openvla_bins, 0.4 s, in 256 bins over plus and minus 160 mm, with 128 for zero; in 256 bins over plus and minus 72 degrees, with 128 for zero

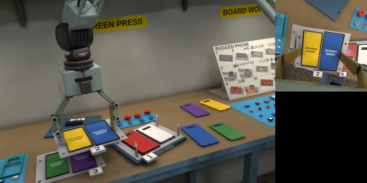R -166 150 830, 7 95 32, 90 -20 39, 166. Base. Camera 1277, -9 -95 -31

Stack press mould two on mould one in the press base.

200 113 145 127 118 124 226 128 128 128
